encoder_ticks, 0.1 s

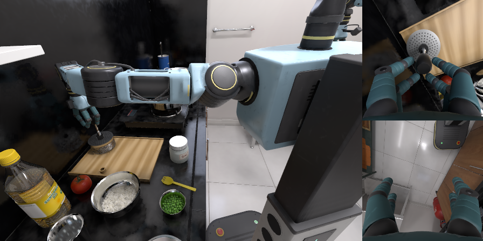R joints 24 126 -9 116 -53 91 105, 332 -401 337, 0 0 -100, 0 100 0, 112, tips 19 -66 131, 19 66 131, -19 66 131, -19 -66 131. L joints -42 97 35 58 -82 86 -163, 375 679 164, 0 1 -100, -70 -72 -1, 33, tips 18 25 130, 19 -24 131, -19 -13 128, -19 14 128. Torso joints 732. Base. Camera -300 404 535, 83 -16 -54, -22 -97 -5
2321,3480,1940,3365,1447,3084,3247,112,19,-66,131,19,66,131,-19,66,131,-19,-66,131,1573,3147,2442,2706,1109,3026,198,33,18,25,130,19,-24,131,-19,-13,128,-19,14,128,732,0,0,2048

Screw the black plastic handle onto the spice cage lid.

2323,3481,1939,3366,1447,3084,3247,112,19,-66,131,19,66,131,-19,66,131,-19,-66,131,1578,3145,2443,2709,1105,3030,205,36,18,26,131,19,-25,131,-19,-24,131,-19,24,131,732,0,0,2048
